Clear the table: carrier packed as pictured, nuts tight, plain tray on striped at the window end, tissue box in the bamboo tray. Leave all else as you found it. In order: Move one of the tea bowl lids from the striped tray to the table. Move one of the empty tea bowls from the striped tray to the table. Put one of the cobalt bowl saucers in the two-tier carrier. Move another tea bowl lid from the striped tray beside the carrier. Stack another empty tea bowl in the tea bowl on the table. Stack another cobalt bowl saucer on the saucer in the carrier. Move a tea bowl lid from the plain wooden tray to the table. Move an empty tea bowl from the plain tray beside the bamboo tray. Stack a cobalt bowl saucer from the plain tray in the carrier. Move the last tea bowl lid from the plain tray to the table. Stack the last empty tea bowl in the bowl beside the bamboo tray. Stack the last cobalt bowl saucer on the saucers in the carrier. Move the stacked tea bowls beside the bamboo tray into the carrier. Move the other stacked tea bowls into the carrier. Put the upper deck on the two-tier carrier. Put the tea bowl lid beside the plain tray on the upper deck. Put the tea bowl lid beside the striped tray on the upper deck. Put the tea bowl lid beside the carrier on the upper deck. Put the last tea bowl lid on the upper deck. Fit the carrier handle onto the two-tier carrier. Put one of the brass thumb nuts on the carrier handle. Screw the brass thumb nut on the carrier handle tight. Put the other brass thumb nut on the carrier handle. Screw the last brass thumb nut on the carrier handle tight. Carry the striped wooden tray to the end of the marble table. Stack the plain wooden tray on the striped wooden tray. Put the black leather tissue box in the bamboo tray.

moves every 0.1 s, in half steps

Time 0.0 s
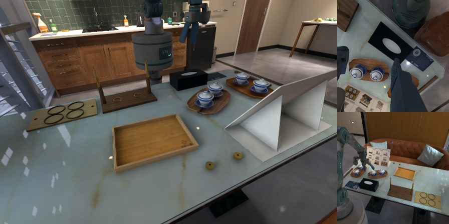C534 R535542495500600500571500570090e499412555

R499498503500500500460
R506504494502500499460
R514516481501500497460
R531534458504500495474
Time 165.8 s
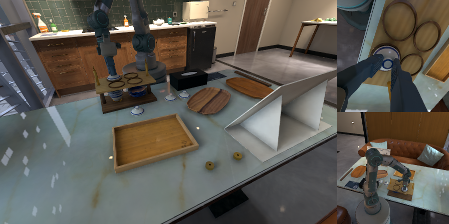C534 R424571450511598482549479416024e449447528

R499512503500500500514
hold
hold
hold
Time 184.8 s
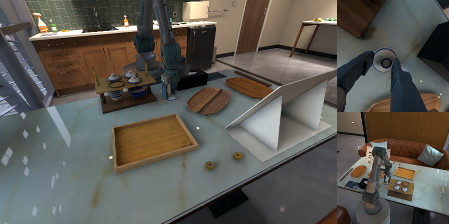C534 R503602451501596529572479566045e480466487

R498506501
hold
hold
R501498502498500501460
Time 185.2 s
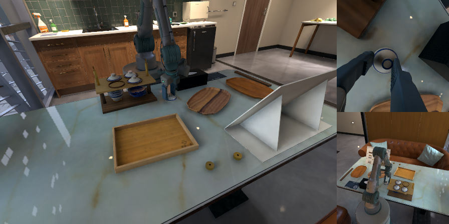C534 R502603451501596529572479566045e480466486

R501498502498500501460
R501498502500500500460
R499496503500500500465
hold
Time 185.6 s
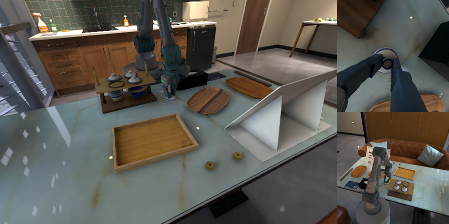C534 R503603450501596529572480566024e480466486

hold
R501498502
hold
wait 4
R499484503
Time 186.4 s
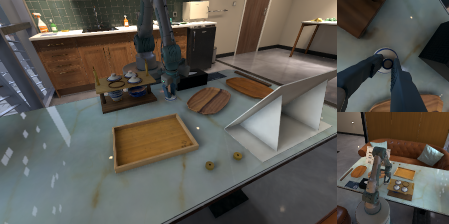C534 R503603451501596529572480566024e480466486

R500468500
R503444494
R506426483
R507412467
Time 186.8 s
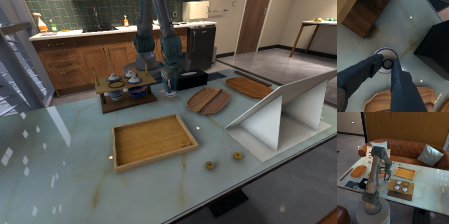C534 R503592448501596528572480566024e478462492

R499408453
R471416443
R439430443
R416440444
